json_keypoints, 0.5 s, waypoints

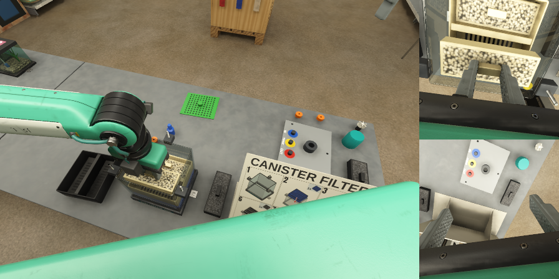R 457 -472 464, 0 0 -100, 0 -100 0, 110. L 359 92 173, 0 1 -100, -47 -88 -1, 31. Base. Camera 124 -16 633, 55 -11 -83, -19 -98 0
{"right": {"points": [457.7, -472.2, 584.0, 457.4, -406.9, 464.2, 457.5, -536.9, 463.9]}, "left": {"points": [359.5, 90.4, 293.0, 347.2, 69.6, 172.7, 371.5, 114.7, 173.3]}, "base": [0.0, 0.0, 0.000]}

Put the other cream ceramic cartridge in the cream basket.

{"right": {"points": [457.5, -471.6, 584.5, 457.3, -406.5, 464.6, 457.3, -536.5, 464.5]}, "left": {"points": [358.8, 90.6, 257.5, 348.9, 73.5, 137.2, 368.9, 110.7, 137.7]}, "base": [0.1, 0.0, 0.000]}
